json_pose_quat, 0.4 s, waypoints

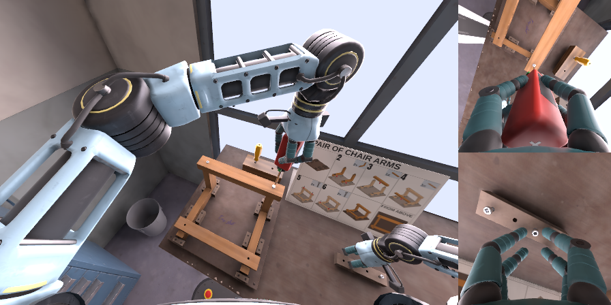R 228 -436 38, 0 0 -100, -6 100 0, 21, tips 19 -19 131, 19 19 131, -19 18 131, -19 -19 131. L 402 -150 391, 1 1 -100, 100 7 1, 17, tips 19 16 130, 19 -17 130, -19 -18 130, -19 18 130. Base. Head 0 49. Camera 131 -4 707, 66 0 -75, 0 -100 0
{"right": {"position": [0.228, -0.436, 0.038], "rotation": [0.002, 0.030, -1.000, -0.001], "gripper": 0.021, "thumb": [0.019, -0.019, 0.131], "index": [0.019, 0.019, 0.131], "middle": [-0.019, 0.018, 0.131], "ring": [-0.019, -0.019, 0.131]}, "left": {"position": [0.402, -0.150, 0.391], "rotation": [0.001, 0.681, 0.732, 0.006], "gripper": 0.017, "thumb": [0.019, 0.016, 0.130], "index": [0.019, -0.017, 0.130], "middle": [-0.019, -0.018, 0.130], "ring": [-0.019, 0.018, 0.130]}, "base": [0.000, 0.000, 0.000], "head": [0.002, 0.851]}

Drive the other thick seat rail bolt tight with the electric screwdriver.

{"right": {"ring": [-0.019, -0.018, 0.131]}, "left": {"position": [0.403, -0.148, 0.393], "gripper": 0.002, "thumb": [0.017, -0.011, 0.116], "index": [0.023, 0.026, 0.097], "middle": [-0.015, 0.026, 0.097], "ring": [-0.015, -0.026, 0.093]}, "head": [0.005, 0.851]}
